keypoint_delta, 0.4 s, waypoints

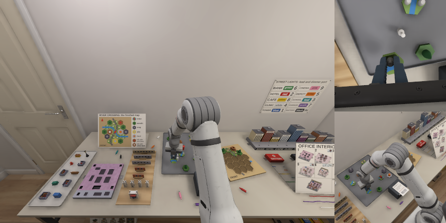R 45 678 529, 0 100 0, 99 0 -15, 13. Base. Camera 770, 0 50 87, 100 0 0

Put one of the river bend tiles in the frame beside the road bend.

R642476528513501500488501499 B500500500
